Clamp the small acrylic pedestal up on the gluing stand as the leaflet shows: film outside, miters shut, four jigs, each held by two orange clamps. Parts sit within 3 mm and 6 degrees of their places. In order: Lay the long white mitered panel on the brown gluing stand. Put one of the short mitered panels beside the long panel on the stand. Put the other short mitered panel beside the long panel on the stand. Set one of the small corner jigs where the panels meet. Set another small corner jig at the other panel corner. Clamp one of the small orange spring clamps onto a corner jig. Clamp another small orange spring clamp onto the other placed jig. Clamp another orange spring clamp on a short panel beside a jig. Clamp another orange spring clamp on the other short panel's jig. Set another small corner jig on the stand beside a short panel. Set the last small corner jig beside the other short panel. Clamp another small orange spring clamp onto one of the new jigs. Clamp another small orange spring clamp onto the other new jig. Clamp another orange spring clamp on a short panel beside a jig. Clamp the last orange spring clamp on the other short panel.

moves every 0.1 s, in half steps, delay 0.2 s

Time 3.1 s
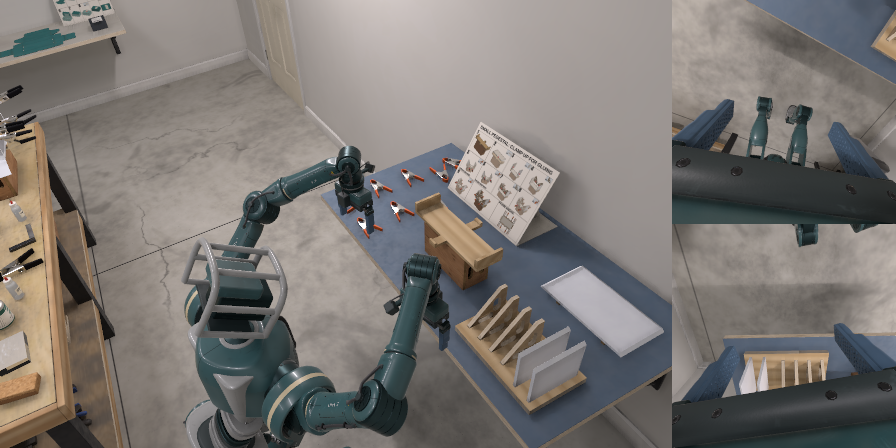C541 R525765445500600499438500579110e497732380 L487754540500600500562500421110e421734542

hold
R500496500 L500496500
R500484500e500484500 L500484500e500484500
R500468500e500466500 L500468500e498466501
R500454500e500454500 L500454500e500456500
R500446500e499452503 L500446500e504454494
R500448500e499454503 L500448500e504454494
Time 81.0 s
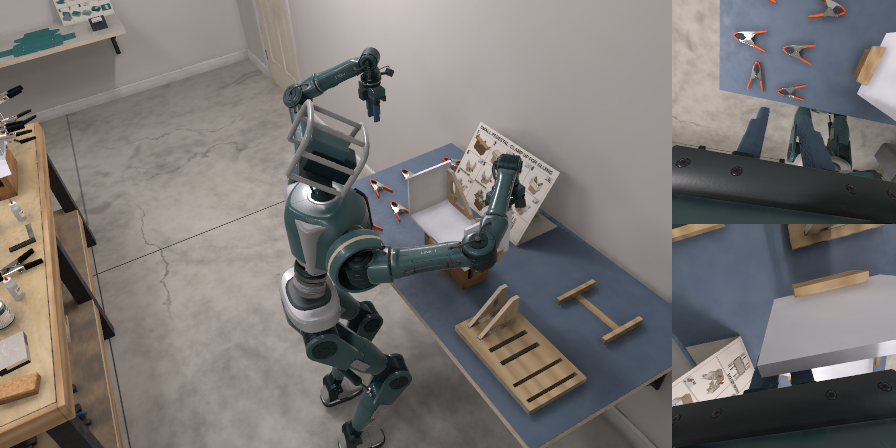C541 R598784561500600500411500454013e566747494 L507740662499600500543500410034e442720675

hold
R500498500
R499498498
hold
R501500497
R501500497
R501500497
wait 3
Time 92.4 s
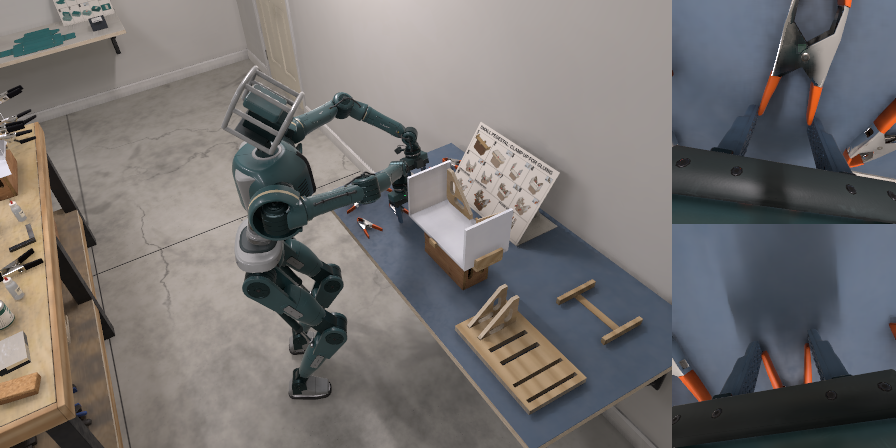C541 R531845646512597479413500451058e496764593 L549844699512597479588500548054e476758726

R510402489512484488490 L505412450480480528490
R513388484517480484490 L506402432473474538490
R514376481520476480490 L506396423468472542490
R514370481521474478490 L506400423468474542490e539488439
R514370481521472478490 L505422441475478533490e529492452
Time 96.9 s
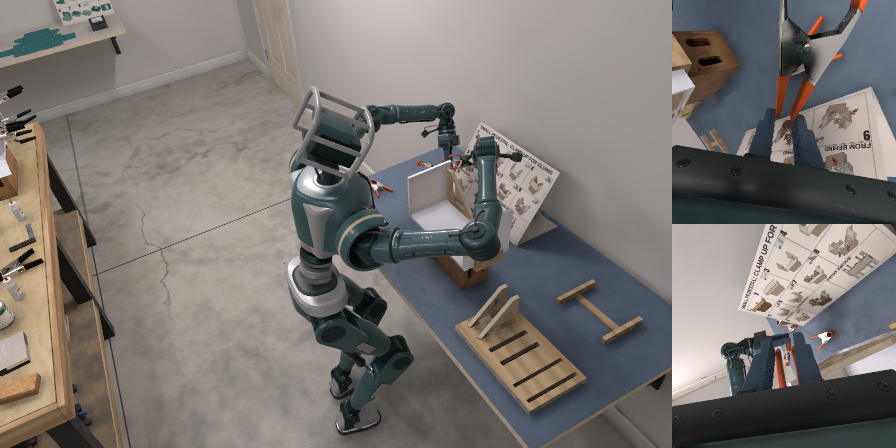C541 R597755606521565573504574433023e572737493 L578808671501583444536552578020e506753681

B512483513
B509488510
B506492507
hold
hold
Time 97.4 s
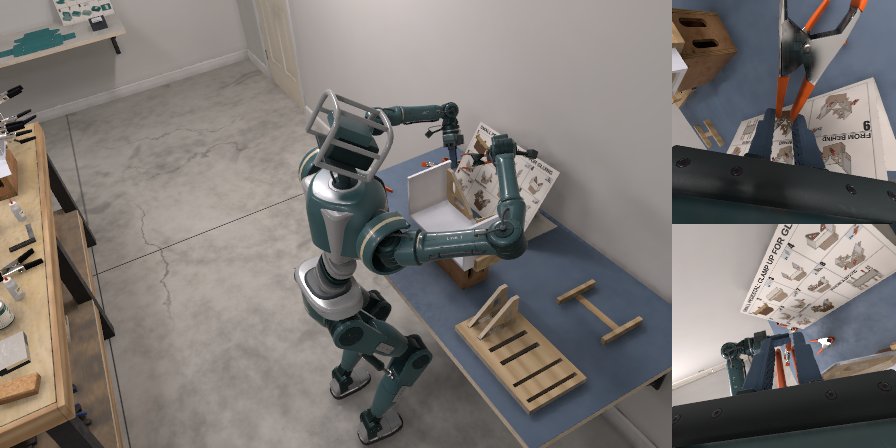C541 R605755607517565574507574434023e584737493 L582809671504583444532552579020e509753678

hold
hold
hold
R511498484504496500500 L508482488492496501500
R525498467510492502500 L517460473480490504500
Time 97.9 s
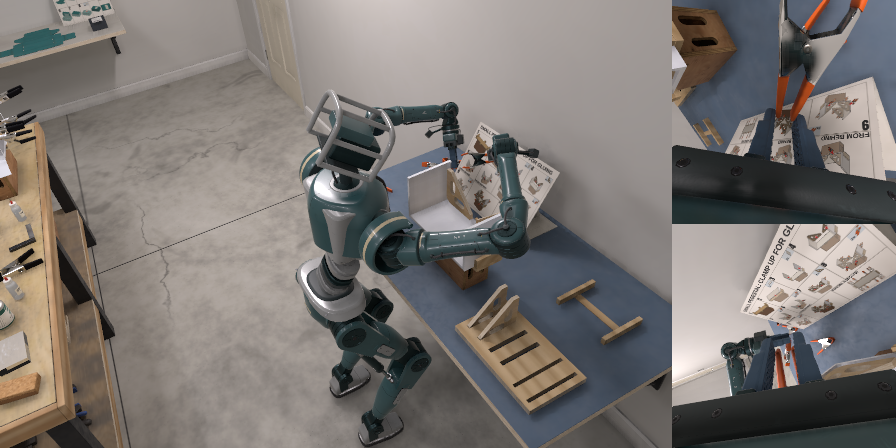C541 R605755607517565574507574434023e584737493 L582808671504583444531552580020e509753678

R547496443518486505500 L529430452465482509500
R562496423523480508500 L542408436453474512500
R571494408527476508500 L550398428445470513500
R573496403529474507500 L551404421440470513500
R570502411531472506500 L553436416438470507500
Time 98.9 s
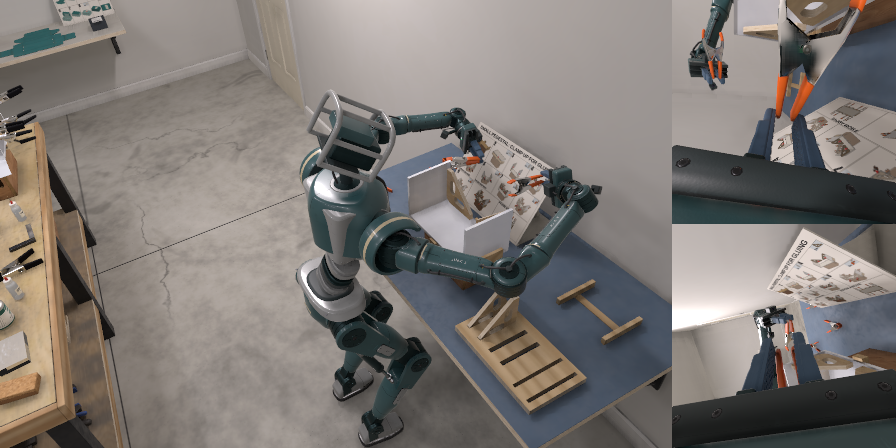C541 R631761576476527593512596476023e583763482 L603783637532513406500599513020e512765675

R495598528524474516500 L510512483487490499500
R495590524522476515500 L502506495
R495570518517482510500
R497546512511488506500
R498522505504494505500
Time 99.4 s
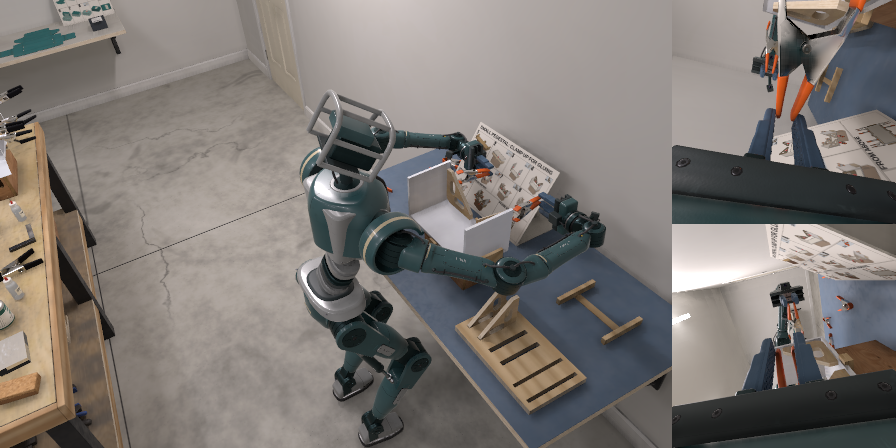C541 R630782581454504589502600497023e587778501 L606786631540500408500600500020e510772676

hold
hold
R500500500499500498500
hold
hold
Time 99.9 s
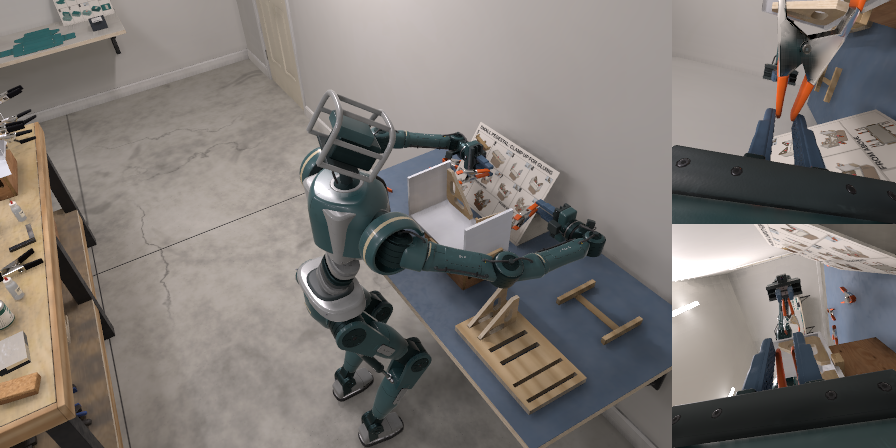C541 R630786582451500587500600500023e587779505 L606786631540501408500600500020e510772676

R500508504500504500500 L504508494500496500500
R496520511500508500500 L506520489499492498500
R493536518500514500500 L509536481499484498500
R491550524501520497500 L514546477499478498500
R489558529501524497500e479532457 L514554472499474498500
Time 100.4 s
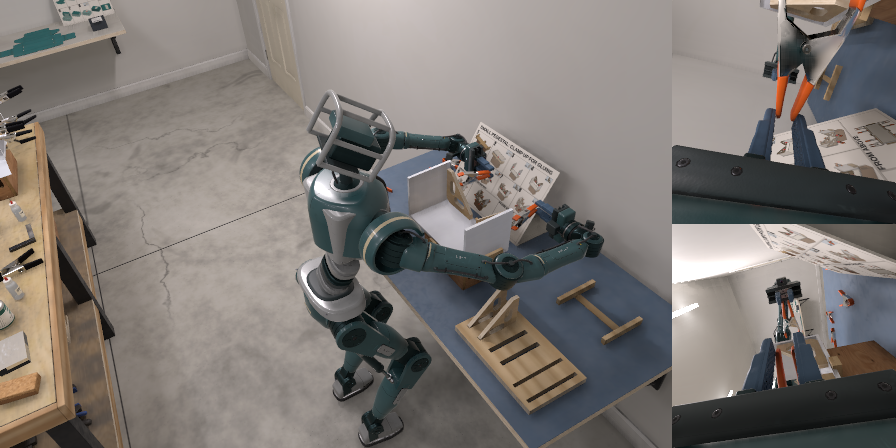C541 R629789583454500589500600500023e586782502 L607789630544500410500600500020e509774676

R488558527501526497500 L514556472499474498500
R485550522501522497500 L506548473499478498500
R481538512501516497500 L499536477499482498500
R477524501500510500500 L488520481
R475512493 L478508485500496500500
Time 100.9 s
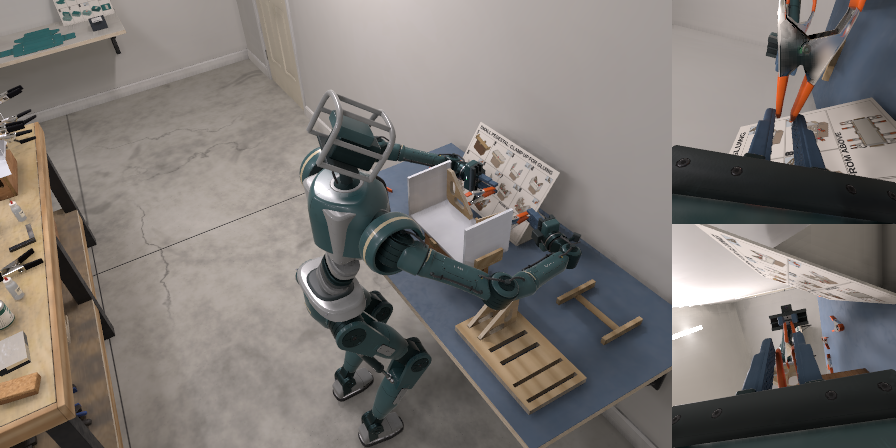C541 R626803590473499596503600502023e580790492 L610802623562498421502600500020e503785677

R476502489 L475502487
R477500488 L477500488
R483500490 L483500492
R489500494 L489500494
R495500498
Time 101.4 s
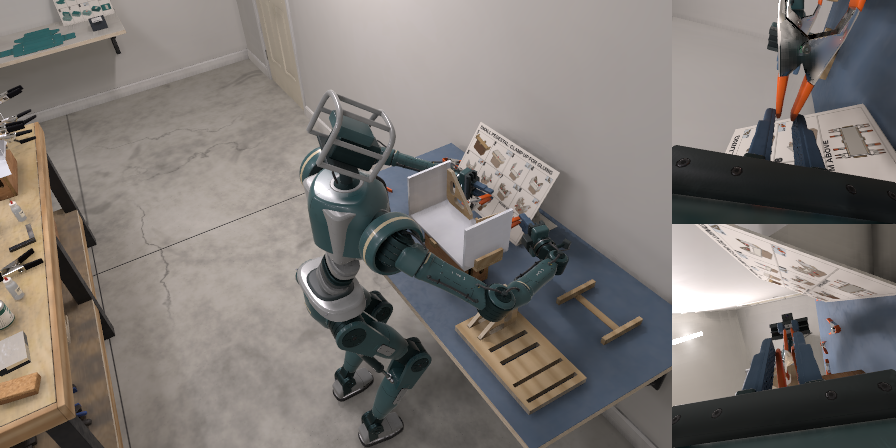C541 R620805588476499597503600501023e577791485 L605804619564498423502600500020e498786679

hold
hold
R498500501
hold
R498498501
R498498501499500498528 L500500500500500500530
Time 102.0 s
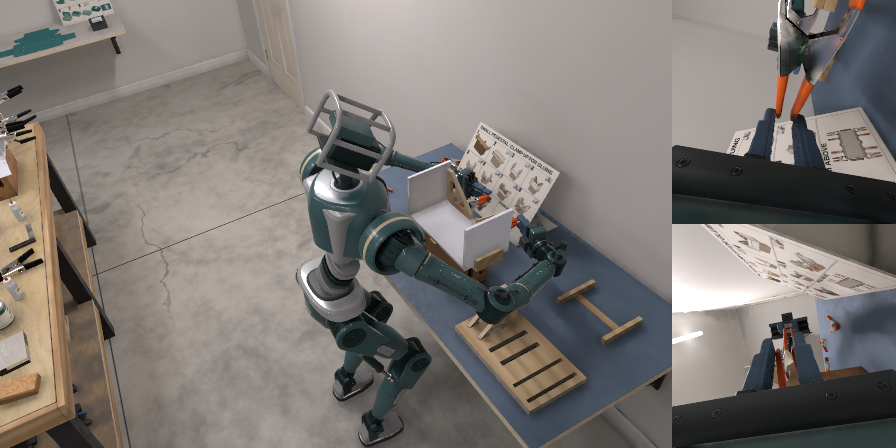C541 R618805588476499597503600501023e577791484 L604804619564498423502600500020e498787680

hold
R500500500500500500500
hold
hold
hold
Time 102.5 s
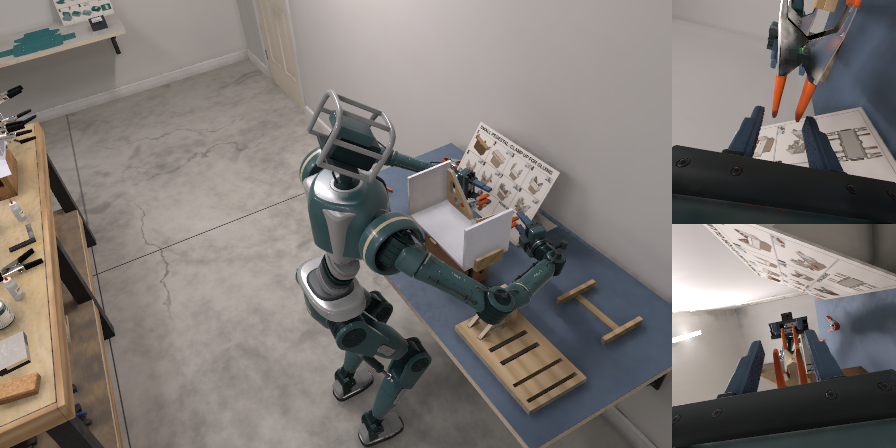C541 R618805588476500597503600501051e577791484 L604804619564498423502600500050e498787680

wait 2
R502500490 L492500508
R504498479498502501500 L482500519
R508492464495502498500 L469502533502496506500
R509482455488502497529 L453506542507490512529
R509460459473498494500 L437512545513478525500
R503440471459494491500 L425518539520468535500
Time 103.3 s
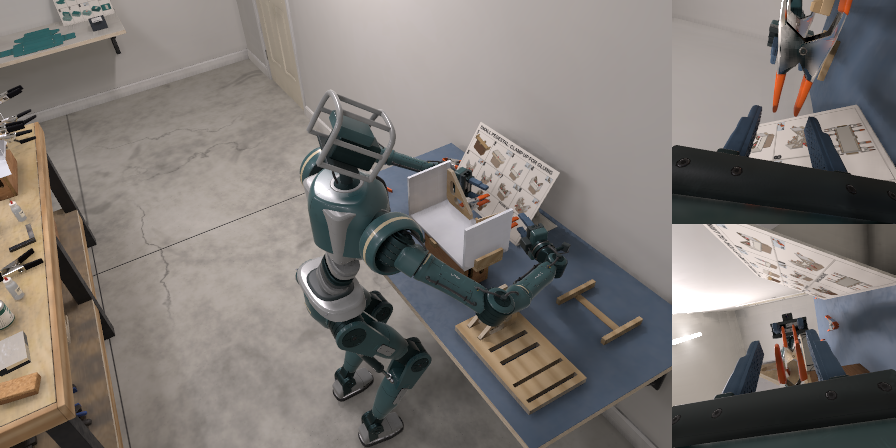C541 R620804582477502597504600499051e576787479 L599804623566501425500600501050e490784684

R500430480453494488500 L425518533522464541500
R499432483451494488500 L429518528521464539500
R498436479451492488500 L432518525521464539500
R490446467451492487500 L429520528521464539500e487380501
R485458456450492485500 L427518532522464541500e485398496
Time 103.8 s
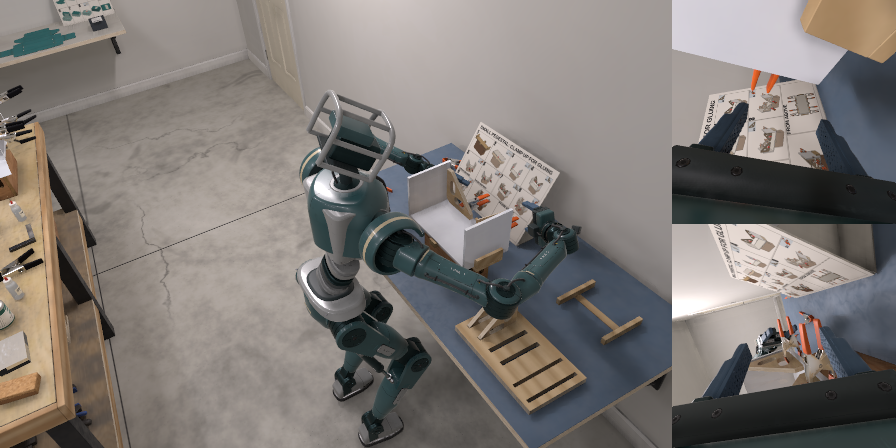C541 R620789575475541588514591462080e579768475 L580809632579536449466593513079e475759693

R478474433446492482500 L422522536522460547500e488422492
R469490409441492480500 L423524544523456553500e497440488
R463502390436490478500 L437526560517454558500e504458489
R460508382433490477500 L461526576507454560500e514476492
R458508383436490478500 L485522591498452562500e523500497
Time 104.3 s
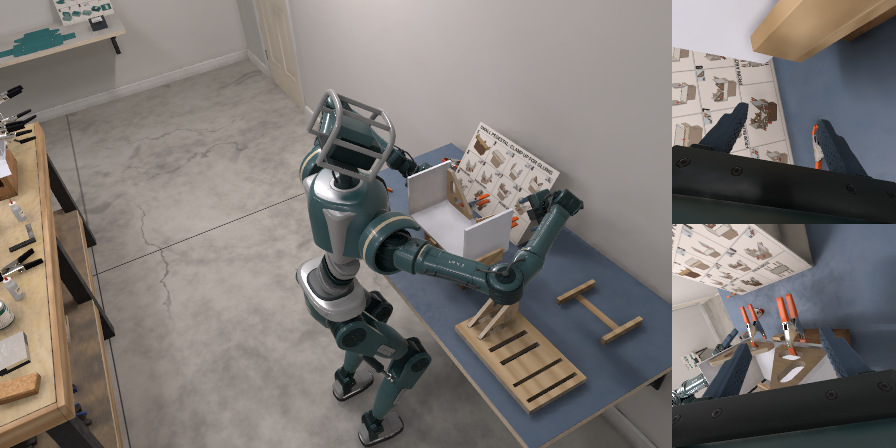C541 R615782557482581555532558425080e577756471 L560815642568573488428569508079e472741692

R461508386438490479500 L498520597491452560500e535512496
R468504405449490483500 L506520593487452560500e551508491
R478502433462494488500 L507520591487454556500e565504485
R488504462478496494500 L506528574491462545500
R494502485 L504542550494472531500
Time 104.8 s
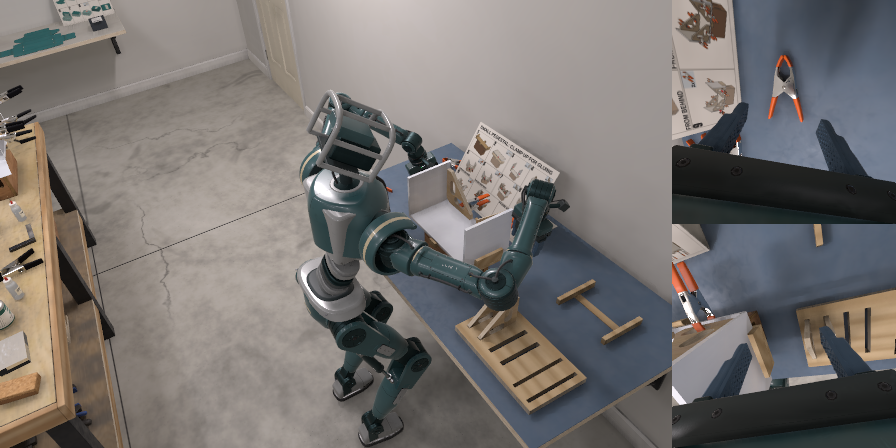C541 R607783529499600507544506411080e571752463 L557821666521598502407521468079e482742690

L501548528497484519500e533536495
L499542513e515534500
L500528504e507524501
hold
hold
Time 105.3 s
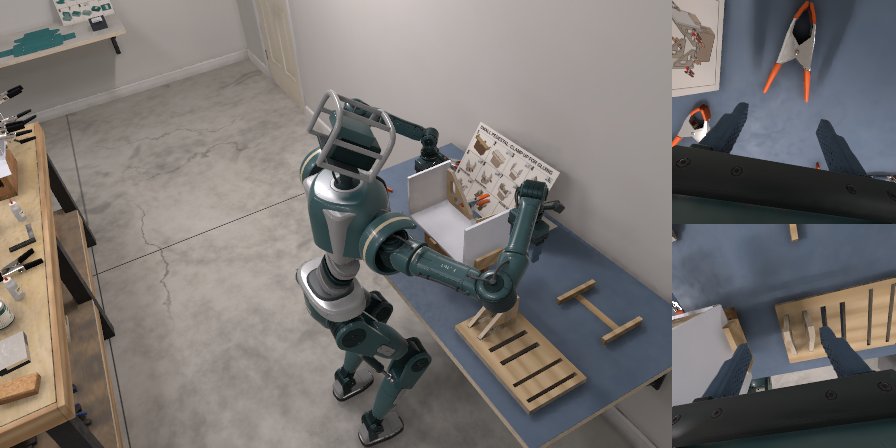C541 R605783526500600500545500411080e570752463 L558831676500600500412500452079e489748689

hold
L500502500
L499510498
L498522496
L498538496
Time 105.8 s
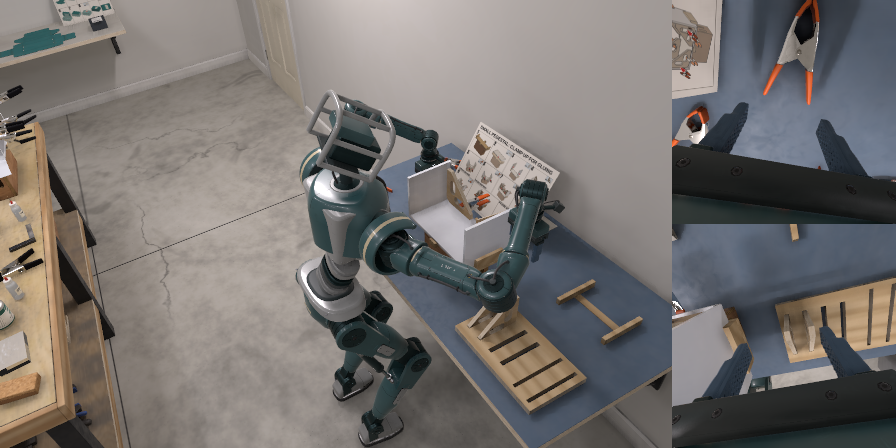C541 R605783526500600500545500411080e571752463 L558832675500600500412500452079e490749689

L498550496
L499552498
L499544498
L499530498
L500518500
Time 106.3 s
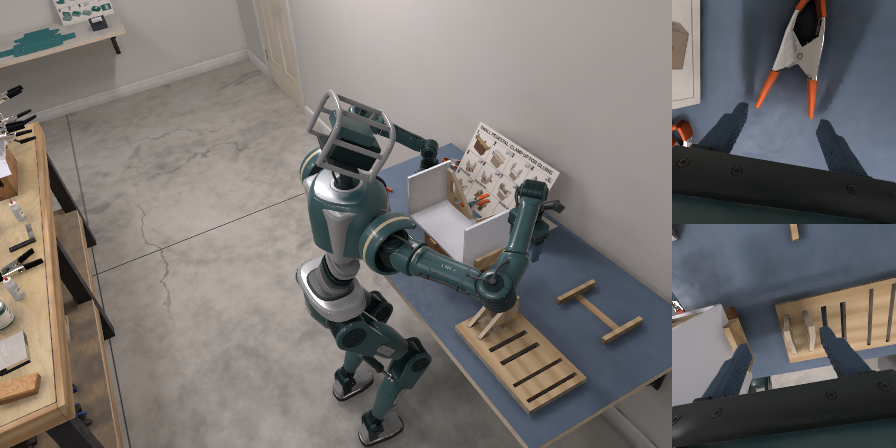C541 R605783526500600500545500411080e571752463 L558844675500600500412500452079e492755688

hold
L500504500
L500500500
hold
L500498500500500500460
L500500500500500500460
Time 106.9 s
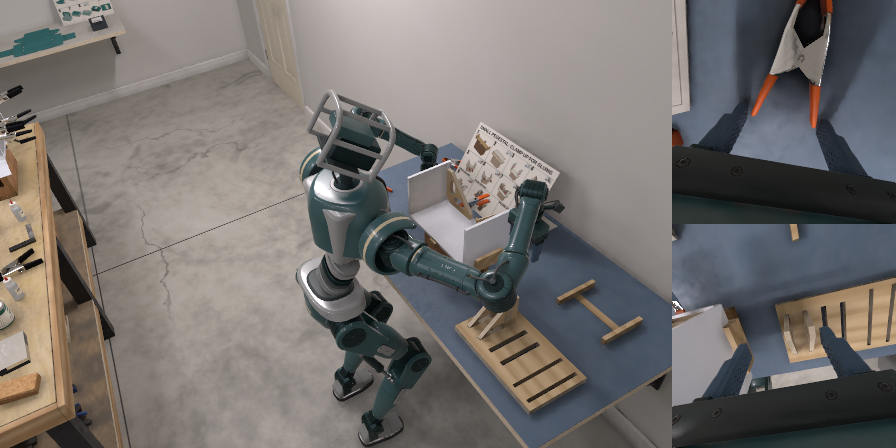C541 R605783526500600500545500411080e571752463 L558846675500600500412500452079e493756688

L500500500500500500460
L500500500500500500460
L500500500500500500490
L500500500500500500490
R502498499 L500498500500500500490
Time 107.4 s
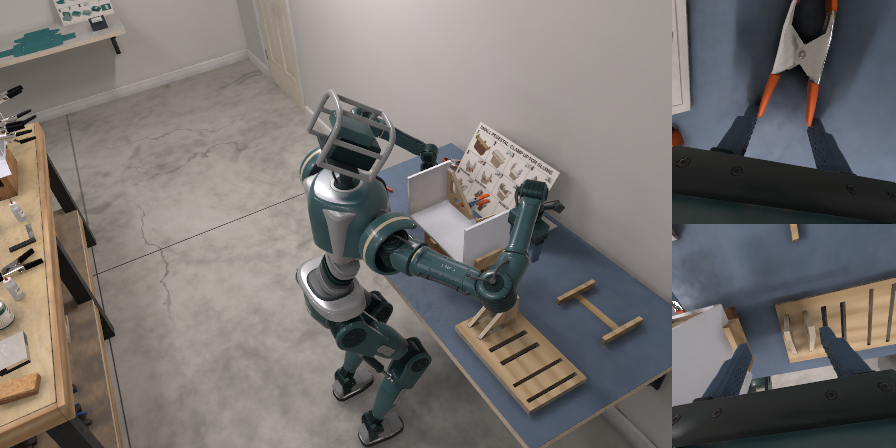C541 R605783526500600500545500411080e571752463 L558846675500600500412500452062e493756688

R504482498500508500500 L500490500500500500490e504490498
R505460496501516497500 L500478500500502500490
R509430492500528496500 L492454501500510500490
R514406487500538496500e506462515 L481434506500520500490
R517396484502542495500e497440512 L470420511498534501490
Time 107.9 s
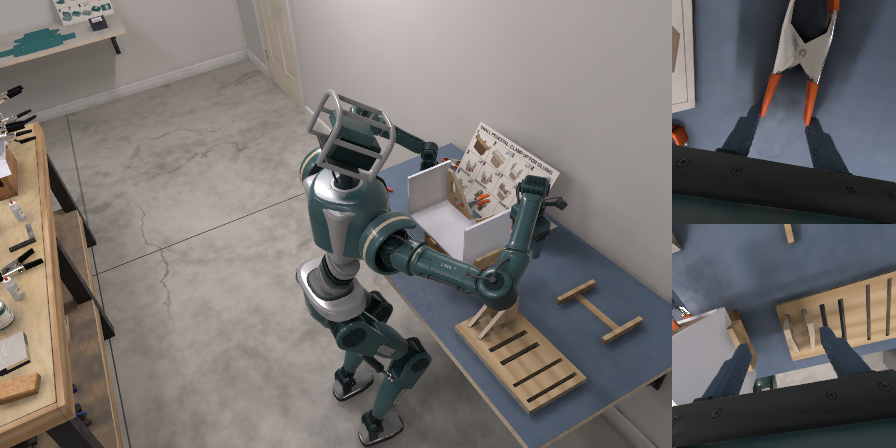C541 R607772525502600500531500405080e571750464 L557839675500600500410500456052e491753688

R518400481502540495500e487424510 L462418512498544501490
R525406476502540495500e481418511 L454414514498550501490
R537408469499542494500e476416515 L448406516500556500490
R537420464499538494500e477428517 L452416514500552500490
R530440469500528496500e482450514 L465438511498540501490
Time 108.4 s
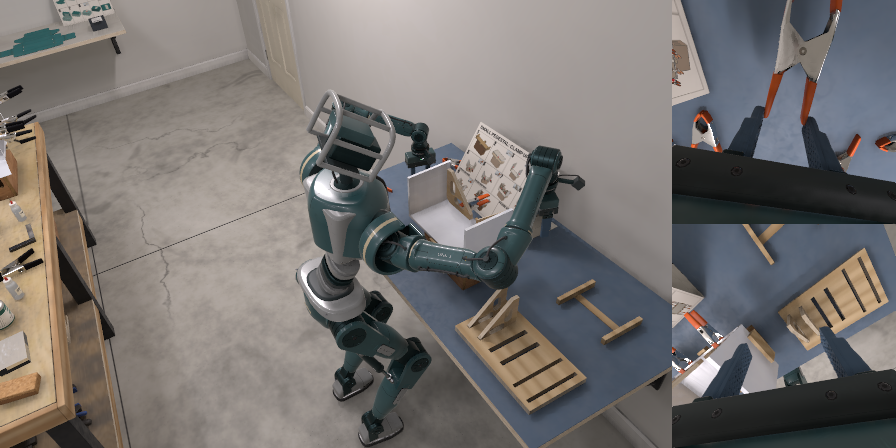C541 R613749519507600500497500400080e568731468 L546819678501600500400501493044e475745692

R520468480498518496500e491472510 L481464506499524503490
R509490492 L492486501501510502490
L498498501500502500490
R500500500 L500500500500498500490
L500500500500498500490
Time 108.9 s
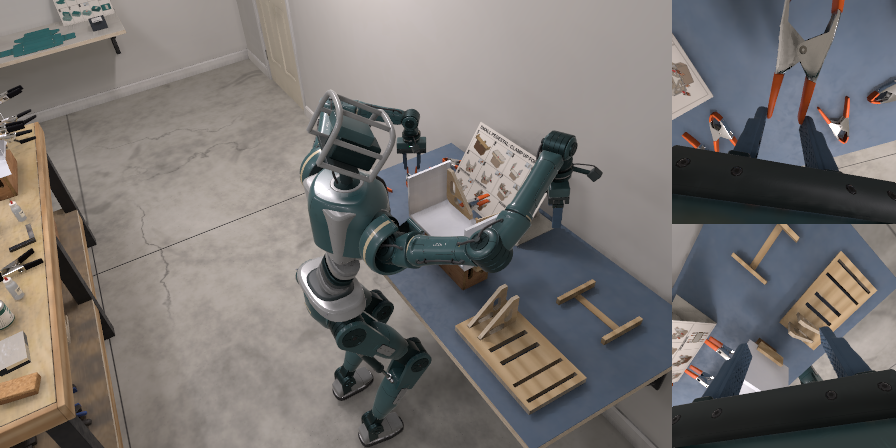C541 R617740515509600498483500402080e566724470 L541810680501600500401501514037e468743693

L500500500500500500490
L500500500500500500490
L500500500498500501490 B499502504
L500500500498500501490 B498507513
L501500502500500500490 B496513524
